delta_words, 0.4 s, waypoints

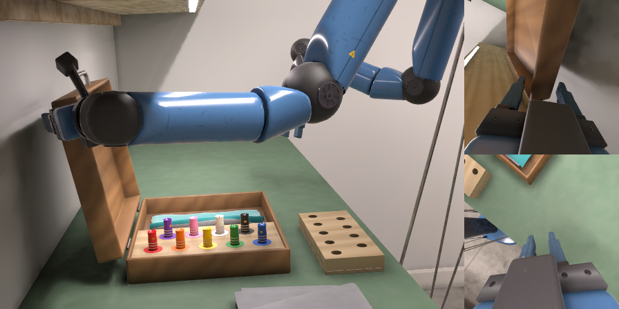R 149 285 1499, -20 94 -27, -81 0 59, 29. L -281 134 948, -52 9 85, -83 16 -53, 65. Base. Camera 449, -1 22 98, 100 4 0

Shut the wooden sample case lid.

R right 0 L left 7 down 1 away 10 tipaway 0 B500500500
